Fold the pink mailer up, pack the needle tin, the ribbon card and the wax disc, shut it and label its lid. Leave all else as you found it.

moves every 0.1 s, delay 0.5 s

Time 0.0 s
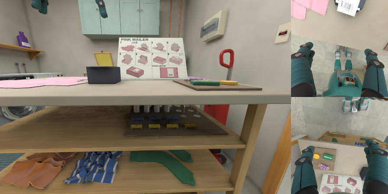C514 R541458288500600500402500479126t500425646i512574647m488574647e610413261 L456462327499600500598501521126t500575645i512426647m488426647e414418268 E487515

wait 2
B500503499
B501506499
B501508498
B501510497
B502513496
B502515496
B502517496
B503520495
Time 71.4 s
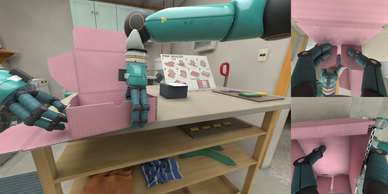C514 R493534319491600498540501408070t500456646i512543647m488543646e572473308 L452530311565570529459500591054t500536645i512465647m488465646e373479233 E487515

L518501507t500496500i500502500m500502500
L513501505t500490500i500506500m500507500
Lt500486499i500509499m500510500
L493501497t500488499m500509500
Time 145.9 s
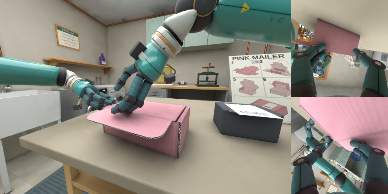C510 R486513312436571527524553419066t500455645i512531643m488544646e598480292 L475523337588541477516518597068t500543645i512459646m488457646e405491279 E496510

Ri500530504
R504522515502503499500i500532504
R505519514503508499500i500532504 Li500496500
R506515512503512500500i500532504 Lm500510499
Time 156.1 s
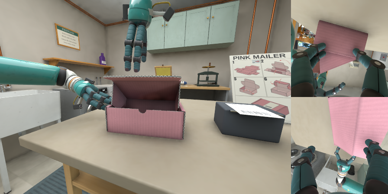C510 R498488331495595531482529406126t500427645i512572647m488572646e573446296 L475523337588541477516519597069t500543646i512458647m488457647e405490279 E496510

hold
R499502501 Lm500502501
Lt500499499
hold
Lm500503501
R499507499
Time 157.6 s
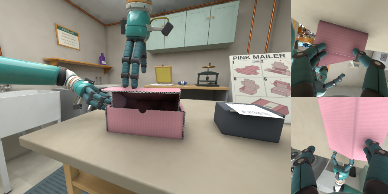C510 R497501327496595530479529407126t500427645i512573646m488572646e574452297 L475523337588541477516519597068t500543646i512458647m488457647e405490279 E496510

R501523505
R502514508i500500501 Lm500504501
R502506510
R502502510i500497502
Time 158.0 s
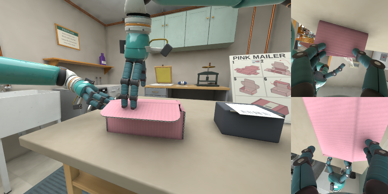C510 R497513325496595530479529407126t500427645i512572646m488572646e574458298 L475523337588541477516519597068t500543646i512458647m488457646e405490279 E496510

R502497510
R502490510i500492503m500495502
R502485510i500490504m500494503
R502484509i500489504m500493503
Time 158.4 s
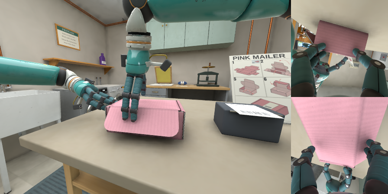C510 R497518327495596529479527406126t500427645i512576645m488575645e574462299 L475523337588541477516519597068t500543646i512458647m488458646e405491279 E496510

R502484508i500489504m500494502
R501484507m500499500
R500488506m500502499
R500495504 Lm500504500
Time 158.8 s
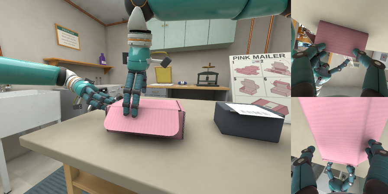C510 R498514329495596529479528406126t500427645i512577645m488574646e574460299 L475523337588541477516519597068t500543646i512458647m488458647e405490279 E496510

Ri500498500 Lt500501499
Ri500499500
Ri500501499
R500491501499500500500
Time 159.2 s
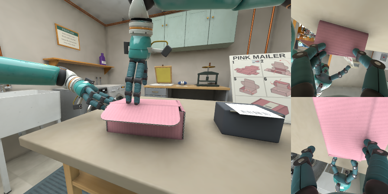C510 R498508332495595530479529406125t500427645i512568648m488570647e574457298 L475523337588541477516519597068t500543646i512458647m488458647e405490279 E496510

R500474500496500500500i500502499 Lt500499501
R499462500494499500500i500503499 Lm500505501
R498460500493499500500i500503499e490478496
R497468492493499499500i500503499
R494485478493499499500
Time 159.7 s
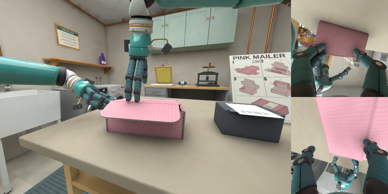C510 R498506332496595529479528406126t500427645i512568648m488572647e574456298 L475523337588541477516519597069t500544645i512458647m488457646e405490279 E496510

R492504471493499500500
R493519473493499500500
R495530482492499500500 Lt500499500
R497538494492499500500
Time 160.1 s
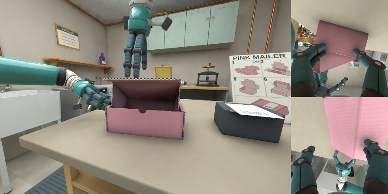C510 R498490330496598520480519404126t500427645i512571647m488572647e570448296 L475523337588541477516519597069t500544646i512458647m488457647e405491278 E496510

R499532500494499500500
R500516501
R501504505 Lt500499500m500506500
R502502513
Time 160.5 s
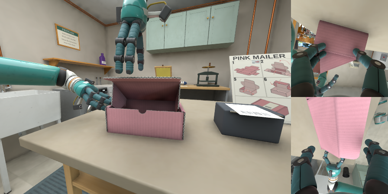C510 R495497318496599509482508402126t500427645i512572646m488572647e570451297 L475523337588541477516519597069t500544646i512458647m488458647e405491279 E496510

R503506517501500500500
R502510515502500499500
R502513514504501499500 Lt500498500
R503513515505501499500m500498501
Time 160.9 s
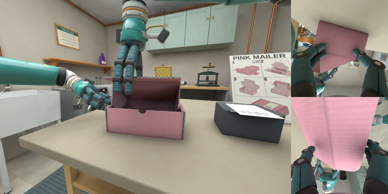C510 R495505318496600504483503402126t500427645i512572646m488572647e570456298 L475523337588541477516519597069t500543646i512458647m488458647e405491279 E496510

R503512517507501499500i500496502m500497501
R503508519509501499500m500496502
R503504519510501498500i500495503
R503500518512501498500m500496502
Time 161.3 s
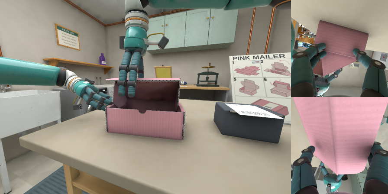C510 R496509325496600508482507402126t500427645i512575645m488575645e569458299 L475523337588541477516519597069t500544646i512458647m488458647e405491279 E496510

R503497518513501498500i500495502 Lm500506500
R503495518513501498500m500496501
R502496514511501498500m500497501
R501499508i500497501
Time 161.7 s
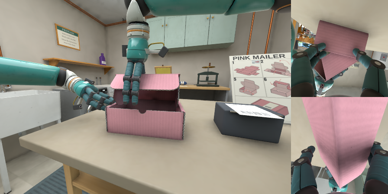C510 R497511331498598519482518403126t500427645i512574646m488573646e570458299 L475523337588541477516519597068t500543646i512458647m488458646e405491279 E496510

Lt500498499
Rm500499500
hold
R499502498497500500500i500499500m500499500 Lm500507501
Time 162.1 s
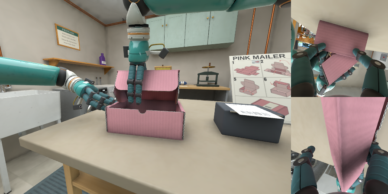C510 R499509338501593537482536409126t500427645i512571647m488570647e571456298 L475523337588541477516519597068t500543646i512458647m488458646e405491279 E496510

R498505492491500501500m500501500
R497507485490499503500m500501500 Lt500500501
R497507479493499506500 Lt500501501
R498505476496500505500
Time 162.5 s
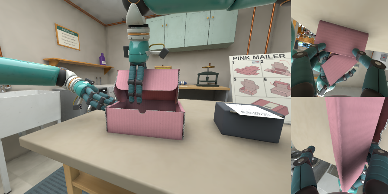C510 R499509338501593537482537409126t500427645i512571647m488570647e571456298 L475523337588541477516519597067t500542645i512458647m488458646e405491279 E496510

R497503477i500500501 Lt500502500m500506500
R497496484500500501500m500501500
R498486494502500500500i500501500 Lt500503500
R501476506505500499500
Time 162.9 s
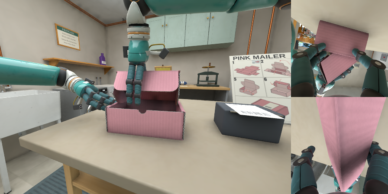C510 R498511332497596527481526405126t500427645i512571647m488572647e573458298 L475523337588541477516519597066t500541645i512458647m488458647e405491279 E496510

R504468519507501499500e499479496
R504472521506501499500
R502487512i500499500m500499500
Lt500501501
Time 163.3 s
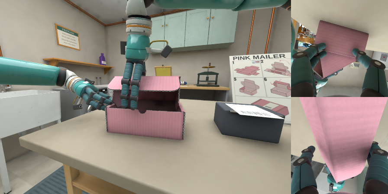C510 R497507325495596529481527406126t500427645i512572647m488573647e574457298 L475523337588541477516519597068t500543645i512458647m488458647e405491279 E496510

R500501502
Ri500499500
hold
Lt500501500
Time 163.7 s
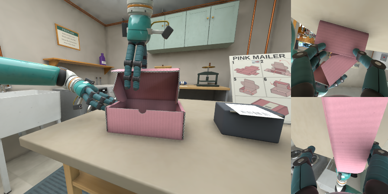C510 R498498331496594535480534408126t500427645i512573647m488573647e574450297 L475523337588541477516519597068t500543645i512458647m488458647e405491279 E496510

R500501502
hold
R500501502
Rm500499500
hold
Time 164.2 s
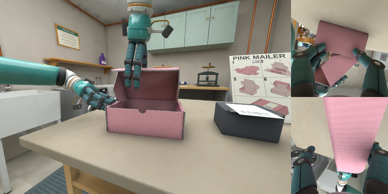C510 R498498331496594535480534408126t500427645i512572646m488572646e574450297 L475523337588541477516519597068t500543646i512458647m488458647e405491278 E496510

R500503500499500500500
R498511492494500501500 Lm500506500
R495518484488499502500
R494515481487499502500
R495505482490499502500m500501500 Lt500501499
R497489489
R500476500498500500500
R503475517
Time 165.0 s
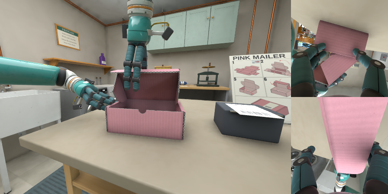C510 R497503326494597524480522405126t500427645i512572646m488571646e574453297 L475523337588541477516519597068t500543646i512458647m488458647e405491279 E496510

R505482529 Lt500499500
R503491522 Lt500499501
R501497508i500501500
hold
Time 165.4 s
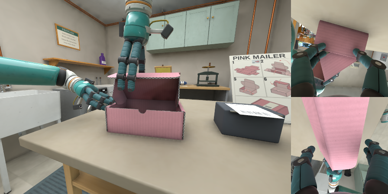C510 R496498322493598518480516403126t500427645i512572646m488572646e573452297 L475523337588541477516519597069t500544645i512458647m488458646e405491279 E496510

R500501501
R500501504
R502499514497500501500i500499500
R503498521495500501500 Lm500507500
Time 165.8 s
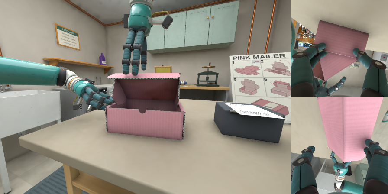C510 R498493329493598517480515403126t500427645i512572646m488573646e571450297 L475523337588541477516519597068t500543645i512458647m488458646e405490279 E496510

R501506514495500501500 Lt500499500
R499516501
R499520496499500500500
R499520495499500500500
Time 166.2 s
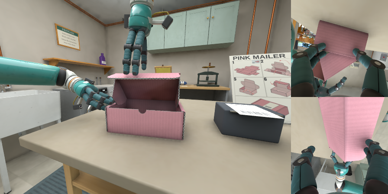C510 R498492332493599516480514403126t500427645i512573646m488573646e571450297 L475523337588541477516519597069t500543646i512458647m488458646e405491279 E496510

R499520495499500500500
R499520495499499500500
R499520496i500498501
R499521498499500500500
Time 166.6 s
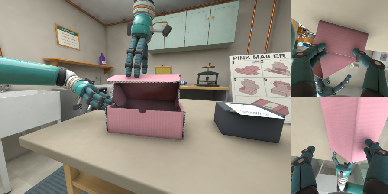C510 R498498333492599510480509402126t500427645i512573646m488573646e570453298 L475523337588541477516519597068t500543646i512458647m488458646e405491279 E496510

R499521499i500497502 Lm500508500
R499520500i500496502
R500516502m500499500
R501510504i500495502m500498501
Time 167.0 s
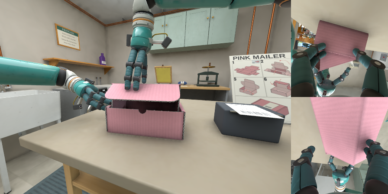C510 R498506331492599509481507402126t500427645i512574646m488573646e572458299 L475523337588541477516519597068t500543646i512458647m488458646e405491279 E496510

R501500507
R501493509i500494502
R501490509502500500500m500497501
R501489508503500500500i500493502 Lm500508501
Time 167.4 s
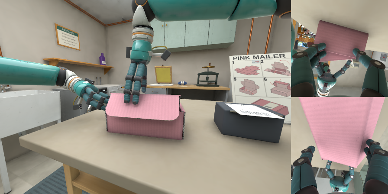C510 R498514330492599508481507402126t500427645i512574646m488573646e572462299 L475523337588541477516519597068t500543646i512458647m488458646e405491279 E496510

R502488508503501499500i500493502m500496501
R502489509504501499500i500492502
R502489509505501499500m500496501 Lt500499499
R502489509506501499500
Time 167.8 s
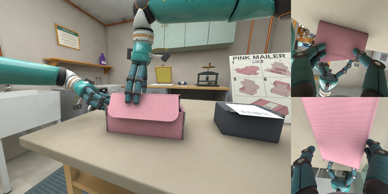C510 R498512333492599509481507402126t500427645i512574646m488574646e572461299 L475523337588541477516519597068t500543646i512458647m488458646e405491279 E496510

R502490509509501498500i500492503 Lm500507500
R502492509511501498500
R501495507508501499500m500496502 Lt500501501
R501499505i500491503m500495502
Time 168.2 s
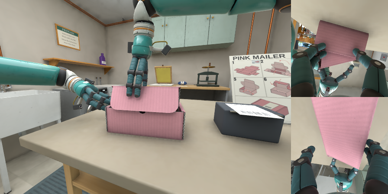C510 R499506335493599514480513403126t500427645i512573646m488573646e572458299 L475523337588541477516519597068t500543646i512458647m488458647e405491279 E496510

Lm500506500
hold
Ri500490503m500494502 Lm500506500
R500503504502500499500i500490504 Lt500502500
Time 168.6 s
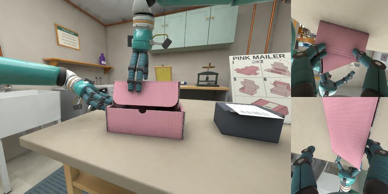C510 R499502338495596526479524405126t500427645i512574646m488573646e573455298 L475523337588541477517519597067t500542645i512458647m488459647e405491279 E496510

R500506501506501499500i500490504 Lm500505500
R499509497510502498500
R499511496511502498500i500490503m500494502
R499512497510502498500i500490503
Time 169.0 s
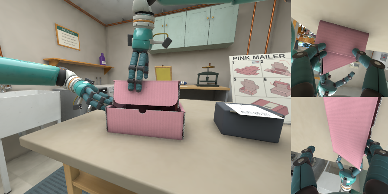C510 R499502338495596526479525405126t500427645i512573646m488573646e573455298 L475523337588541477516519597067t500542646i512458647m488459647e405491279 E496510

R499513497508501499500 Lm500505500
R499513498506501499500m500494503 Lt500502500
R500508501504501500500
R500503501m500495502e500498500 Lm500505500
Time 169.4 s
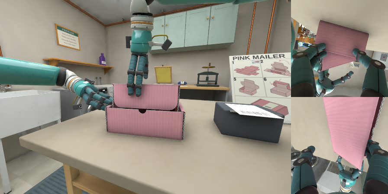C510 R499505336497593537479535409126t500427645i512572647m488572646e574455298 L475523337588541477516519597068t500543645i512458647m488459647e405491279 E496510

R498499494i500492502e499494499
R497495487500500500500i500493502
R497480492495500500500m500497501 Lm500505500
R499470503490499501500i500497501m500501500
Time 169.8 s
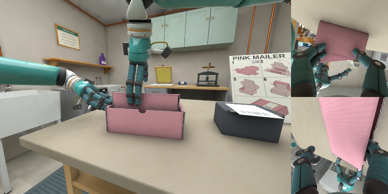C510 R499509333498590544478542412126t500427645i512571647m488572647e574456298 L475523337588541477516519597068t500543645i512458647m488458646e405491279 E496510

R502477519489498502500i500505498m500504498
R505495531490499502500i500507498 Lt500501500
R504512528493499501500i500507498
R503522519495499501500 Lt500500501
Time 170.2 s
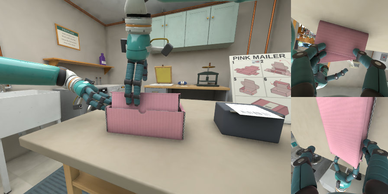C510 R498505329498591541478540411122t500427645i512565649m488568648e574453297 L475523337588541477516519597069t500544645i512458647m488458646e405491279 E496510

R501523508m500501500
R500520500 Lm500506501
R499518497
R499517498
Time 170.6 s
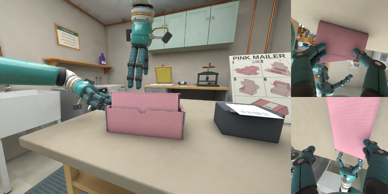C510 R499501339495596528479526406126t500427645i512570647m488571647e572454298 L475523337588541477516519597069t500544645i512458647m488458646e405491278 E496510

R499515499
R499512500
R499507501 Lt500500499
hold
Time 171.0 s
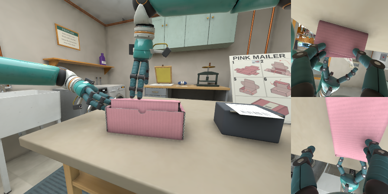C510 R500510340495597525479524405126t500427645i512572647m488572647e573458299 L475523337588541478516519597069t500543646i512458647m488458647e405491278 E496510

hold
R499494500 L497504500m500506500
R499484499t500505500i500496500m500496500 L493495500
R499476499t500513500i500488500m500488500 L480486503
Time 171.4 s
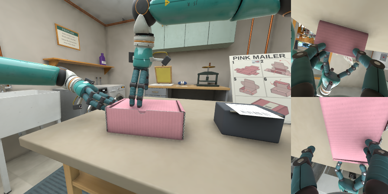C510 R499514339494597525479524405126t500427645i512572647m488572647e573461299 L475523337588541477516519597069t500543646i512458647m488458647e405491279 E496510

R500475499 L470479506504502501500t500496500i500504500m500506500
R501476500502501499500t500510500i500489500m500489500 L479483506511508505500t500488500i500512500m500510500
R502478499505501497500t500506500i500489500m500489500 L494489506520514509500t500488500i500512500m500512500
R506482496510502496500t500505500i500489500m500489500 L500491506524518512500t500488500i500512500m500512500
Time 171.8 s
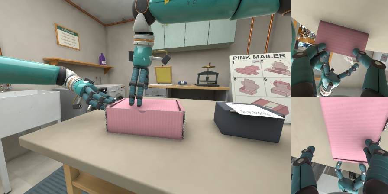C510 R499511339494597525479524405126t500428645i512571647m488571647e573459298 L473522337587543477516519597067t500543645i512458647m488461647e404489278 E496510

R511486493513503495500t500505500i500489500m500489500 L497492507525519513500t500488500i500512500m500506500
R515493490514503494500t500506500i500489500m500489500 L494492508524521514500t500489500i500511500m500505500
R517500489514503494500t500507500i500489500m500489500 L492493510523522515500t500498499i500502499m500504499
R518505489515503494500t500508500i500489500m500489500e511493496 L489492512522522515500t500491497i500507498m500511497
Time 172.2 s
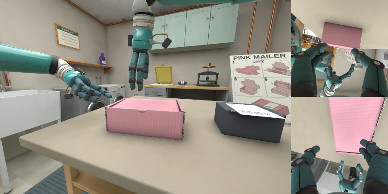C510 R500500339497596529479528406099t500441646i512557647m488557647e572453297 L465515339581553476526504596049t500535645i512466647m488470647e405482280 E496510

R519507489514504494500t500509500i500489500m500488500e507495497 L486493512520522515500t500498499i500502499m500502499
R518508489514504494500t500509500i500488500m500488500e505497498 L484493513518523516500t500490498i500508499m500505499
R518508489514503494500t500509500i500488500m500488500 L483492514517524516500t500501502i500500501m500497502
R518508489514503493500t500509500i500488500m500488500 L481493514516524517500t500499500i500501500m500502500
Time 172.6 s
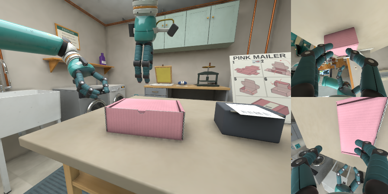C510 R506496335506587549478549416079t500448646i512544647m488544647e577448295 L462512343560577477557479579028t500523645i512478647m488478647e411472284 E496510

R518506489514503494500t500512500i500494500m500494500e497496499 L479493514515523518500t500504502i500498501m500497501
R517507489514503494500t500512500i500495500m500495500e493489498 L478493514513523519500
R516507490514503494500t500512500e488487498 L479494513510521518500
R510504494508502496500t500502499i500496499m500496499 L487497508506513511500
